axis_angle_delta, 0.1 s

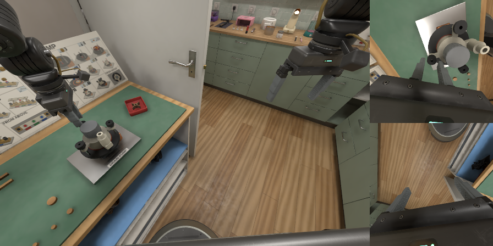R 425 -318 1125, 0 0 -100, 0 100 0, 110. L 477 339 1016, 0 0 -100, -92 -40 0, 31. Camera 130 -4 1359, 67 -4 -74, -6 -100 0

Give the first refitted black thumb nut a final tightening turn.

right position: -0.1 0.0 0.0
left position: -0.1 -0.4 4.3; rotation: 0.00 0.00 1.00 18.0; gripper: 3.6
